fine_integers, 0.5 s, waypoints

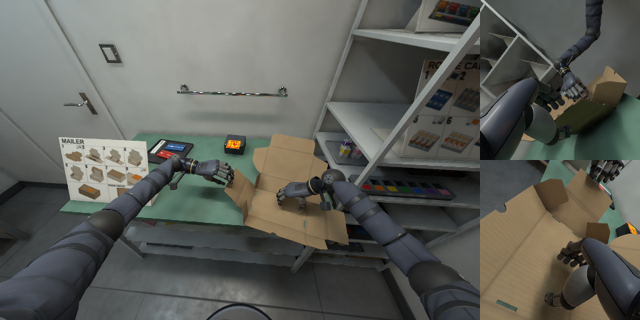R 536 -175 831, 0 0 -100, 26 97 0, 62, tips 15 8 124, 21 86 125, 4 86 125, -12 86 122, -28 88 109. L 571 103 920, 7 -70 -71, 19 71 -68, 36, tips 15 -21 124, 21 -72 125, 4 -72 126, -12 -73 122, -28 -75 109. Base. Head 5 42. Camera 134 8 1441, 74 6 -67, 9 -100 0
53633,-17480,83062,-4049,-31136,32,6218,1508,836,12412,2116,8558,12533,419,8551,12534,-1244,8623,12156,-2760,8824,10901,57120,10264,92030,2234,27820,-11259,3594,1473,-2133,12436,2085,-7231,12543,426,-7224,12562,-1237,-7307,12182,-2764,-7502,10941,0,0,0,855,7297

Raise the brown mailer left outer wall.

53631,-17569,83134,-4050,-31134,26,6315,1430,867,12414,2101,8593,12536,416,8535,12532,-1250,8636,12155,-2759,8822,10901,56701,8511,90124,2209,27836,-11202,3631,1469,-2124,12475,2075,-7290,12570,427,-7244,12466,-1238,-7303,12185,-2758,-7489,10941,-52,5,-7,854,7296
